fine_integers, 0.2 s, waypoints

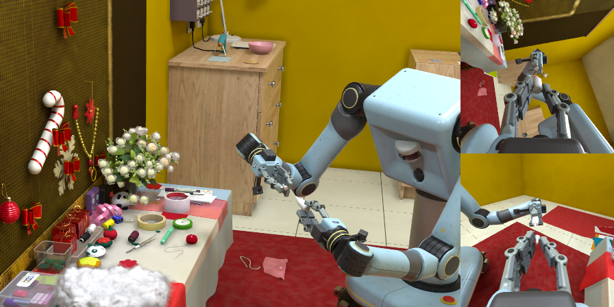R 534 -119 221, 18 95 -24, 98 -16 9, 10. L 549 -4 206, -17 -97 19, -16 22 96, 19. Camera 1718 1274 883, -56 -78 -30, -82 57 4
53391,-11852,22061,-14927,-13542,-12636,959,54884,-417,20597,13577,-2568,206,1866

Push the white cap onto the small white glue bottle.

53597,-8499,21838,-14603,-13398,-12761,569,54898,-398,20588,13636,-2523,182,0
